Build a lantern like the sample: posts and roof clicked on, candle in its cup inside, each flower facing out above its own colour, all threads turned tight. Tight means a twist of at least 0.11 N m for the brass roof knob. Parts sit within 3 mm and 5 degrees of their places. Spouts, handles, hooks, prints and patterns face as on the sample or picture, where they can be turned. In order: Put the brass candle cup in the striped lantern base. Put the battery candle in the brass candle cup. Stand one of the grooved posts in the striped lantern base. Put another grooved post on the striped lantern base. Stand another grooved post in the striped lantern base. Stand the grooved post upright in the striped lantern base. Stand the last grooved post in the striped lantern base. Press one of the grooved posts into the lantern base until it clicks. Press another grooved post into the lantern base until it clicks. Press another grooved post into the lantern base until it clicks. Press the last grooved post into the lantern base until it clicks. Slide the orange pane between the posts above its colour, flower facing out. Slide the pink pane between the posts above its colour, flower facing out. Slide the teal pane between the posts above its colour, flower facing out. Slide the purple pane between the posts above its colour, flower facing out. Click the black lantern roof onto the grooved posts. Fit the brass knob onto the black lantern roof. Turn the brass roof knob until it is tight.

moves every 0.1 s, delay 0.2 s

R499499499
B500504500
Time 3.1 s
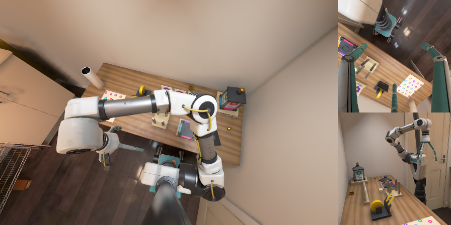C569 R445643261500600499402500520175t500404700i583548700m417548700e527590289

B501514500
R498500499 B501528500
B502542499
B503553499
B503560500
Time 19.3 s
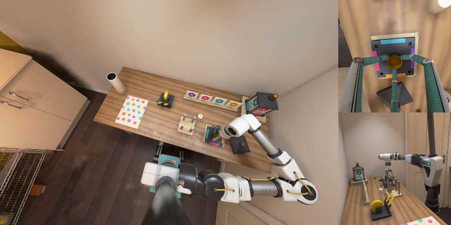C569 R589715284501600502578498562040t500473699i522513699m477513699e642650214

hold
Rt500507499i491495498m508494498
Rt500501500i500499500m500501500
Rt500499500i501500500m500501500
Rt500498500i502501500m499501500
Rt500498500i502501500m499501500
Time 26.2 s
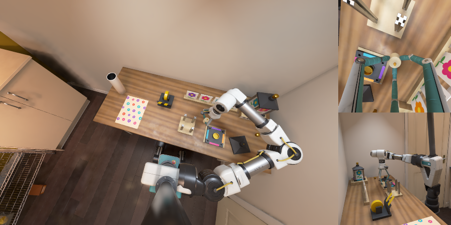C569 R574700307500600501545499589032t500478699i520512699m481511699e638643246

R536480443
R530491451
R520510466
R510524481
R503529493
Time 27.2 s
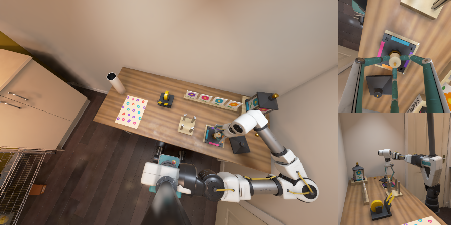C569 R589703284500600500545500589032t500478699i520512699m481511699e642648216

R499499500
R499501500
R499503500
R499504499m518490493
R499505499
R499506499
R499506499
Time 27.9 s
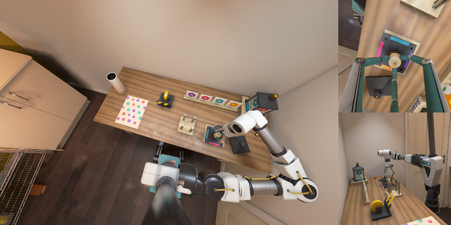C569 R589705284500600500545500589032t500478699i520512699m481511699e642649216

R499506499
R498506499
R498506499
R499506500
R499504499
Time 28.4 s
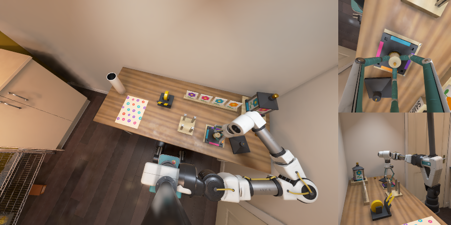C569 R589708284500600500545500589032t500478699i520512699m482511699e642649215

hold
R499499499
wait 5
Rt500507498i489494497m511494497
R498498500t500501500i498499500m502499500
Rt500499500i501500500m499500500
Rt500499500i501501500m499501500
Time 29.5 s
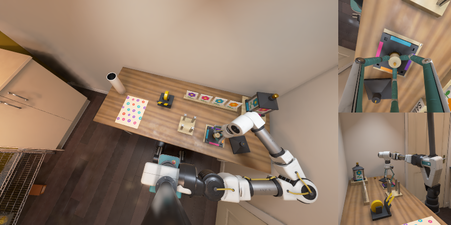C569 R589709284500600500545500589033t500477699i520512699m481511699e642649215

R499499499t500498500i502501500m499501500
Rt500498500i502501500m498501500
Rt500495500i504502500m495503500
Rt500496500
Ri502501500
hold
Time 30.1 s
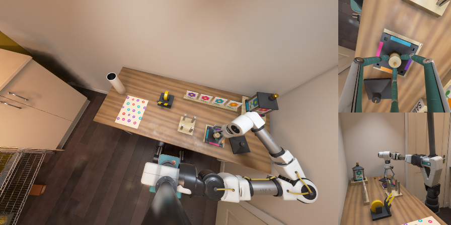C569 R589709284500600500545500589043t500472699i524514699m477514699e642649215

R498494499m499500500
R498481499
R498466500
R495452501500502500500
R486448502500506500500
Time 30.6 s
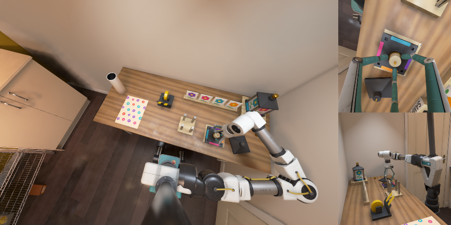C569 R589704284500600500545500589046t500471699i526515699m474515699e642649216

R467457506500516500500
R449469510499526500500e493481557
R437479513499535500500e489478565
R433483514499540500500
R433484513500545500500
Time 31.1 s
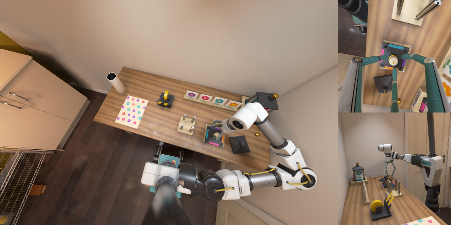C569 R575688288500600500565500576046t500471699i526515699m474515699e640642235

R433485512500547500500
R432485513500548500500e468470562
R432486513500548500500e463468558
R432487513501546500500e459467553
R435489512501542501500e458469545
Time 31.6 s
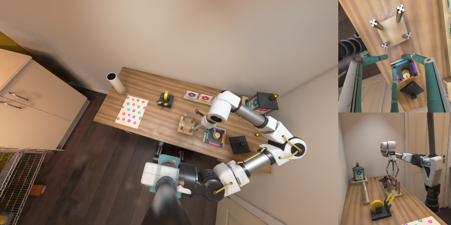C569 R549682293501600499598500521046t500471699i526515699m474515699e628629263

R440493511501535501500
R450499509500527501500
R466508506500518501500
R481513503
R492510500
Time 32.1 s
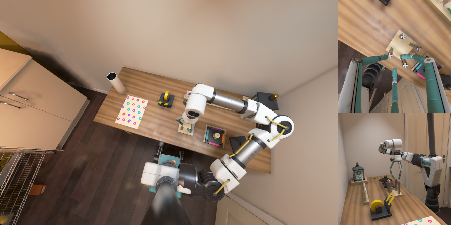C569 R527681298500600499597499474046t500471699i526515699m474515699e612619281

R497505499501501500500
hold
hold
hold
R499507499t500501500i499499500m501499500
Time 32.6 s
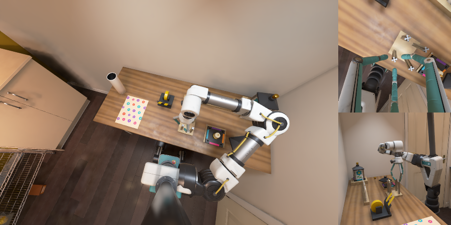C569 R525684299500600500596500471046t500471699i526515699m474515699e611620282

R499517499t500504500i496497500m504497500
R499535499
R499550499t500504500i496498500m504498500e507526505
R498561499t500501500e505529507
R499562498t500505499i493496498m507496498
R498552499t500501500i499499500m502499500
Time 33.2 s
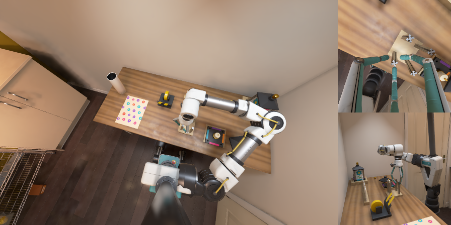C569 R525695299500600500596500471036t500475699i521512699m479512699e612626285

R499538498t500502500i496498499m504498499
R498522499t500507499i491495498m509495498
Rt500500501i501501501m498501501
hold
Ri507504502m493504502
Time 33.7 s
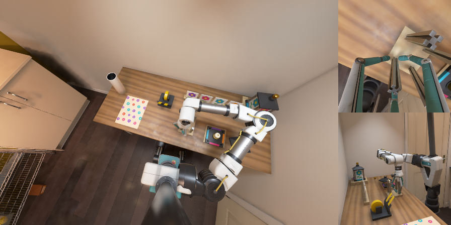C569 R525713298500600500596500471020t500481698i513508698m486508698e612634287

R499499499m498502500
Ri501501500
Rt500506500i495497500m505497500
Ri495497500m504497500
Rt500506500i495497500
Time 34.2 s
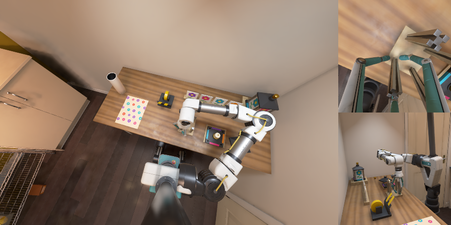C569 R525714298500600500596500471031t500479700i519511700m481511699e612634287

Rt500506500i495497500m504498500
Rt500506500i495497500m504498500
Rt500506500i495497500m504498500
Rt500502499i497499499m503499499
Rt500506498i492496497m508496497
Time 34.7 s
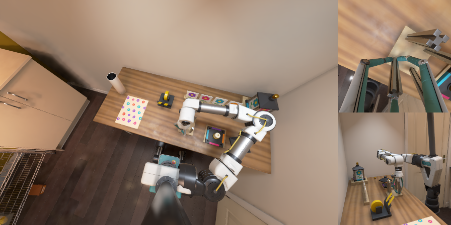C569 R525714298500600500596500471016t500488700i513507700m486508700e612634287

Rt500509496i487493494m513493495
hold
R498497499i487493495
R497494500
R497485500
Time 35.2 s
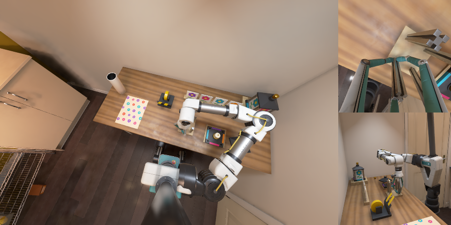C569 R525714298500600500596500471012t500490699i511506699m487507699e612634287

R498474500m513494495
R500459499
R502445498e504473487
R506436496
R512432493500500499500
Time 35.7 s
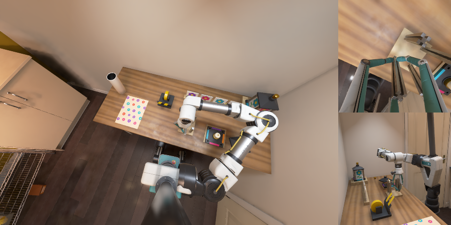C569 R525702298500600500596500471012t500490699i511506699m487507699e612629285

R521435490i487494495
R531441486499501499500
R542454481e531493457
R552469477499500498500e540503449
R559487475e543515443
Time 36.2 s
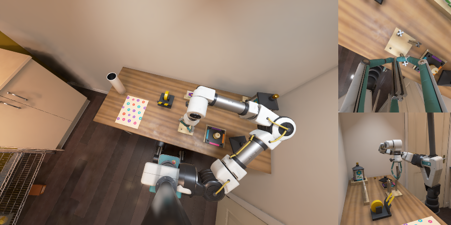C569 R535677295501600500595499470012t500490699i511506699m487507699e619619274

R561503474e543527440
R561514475499500498500i486495495m513496495e541533437
R560522475e537536432
R558526475
R557529474499500498500
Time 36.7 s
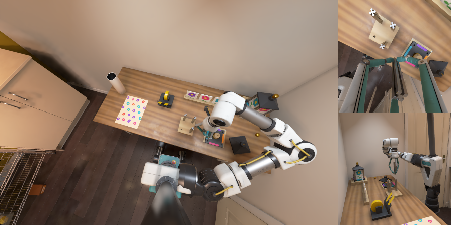C569 R559678284502600499596498471012t500490699i511507699m487507699e635628249

R557530475
R557530475
R557530476500500498500
R556531475
R547534479
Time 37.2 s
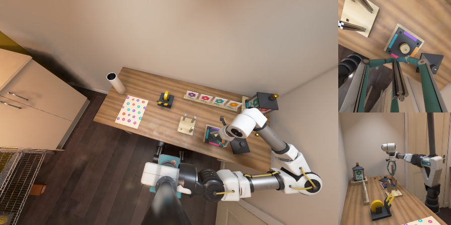C569 R583691275503600499596497471012t500490698i511507699m487507699e642644218

R532539485t500506498m514496495
R517540492
R506536497
R501525499
R499513499
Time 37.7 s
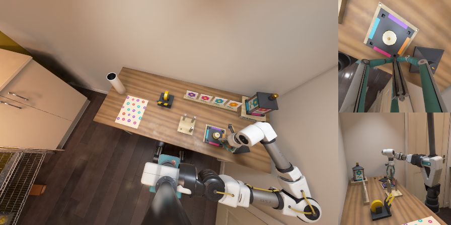C568 R596707269504600498596496471012t500490698i511507699m487508699e640652197

hold
hold
hold
R498499500500501499500t500505499
R497499501499501498500
R496500502498500496500
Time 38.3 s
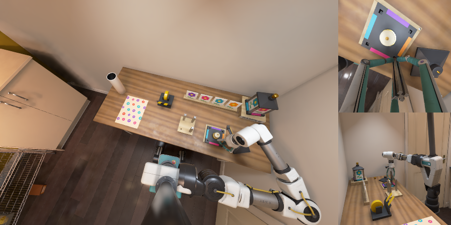C568 R597710269504600499595495471012t500490698i511507699m487508699e640652196

R496502501
R497503500
R498504499
R498504499
R498505500
